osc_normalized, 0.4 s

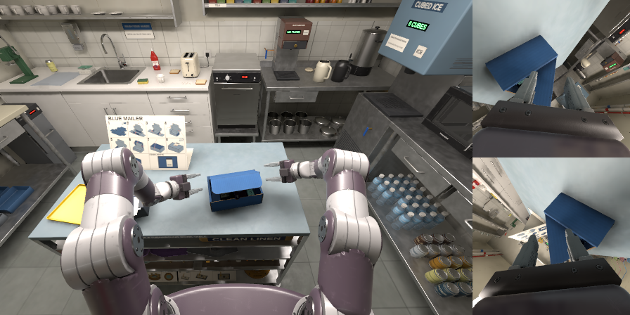R 613 -150 1014, 38 78 -50, -67 -14 -73, 55. L 554 172 1012, 65 -59 -49, 67 14 72, 55. Base. Head 0 43. Camera 26 0 1666, 72 0 -69, 0 -100 0

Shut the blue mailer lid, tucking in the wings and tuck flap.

[-0.007, 0.273, 0.032, 0.001, 0.029, 0.001, -0.18, 0.064, -0.256, 0.021, -0.010, 0.033, -0.001, -0.17, 0.000, 0.000, 0.000, 0.000, 0.000]
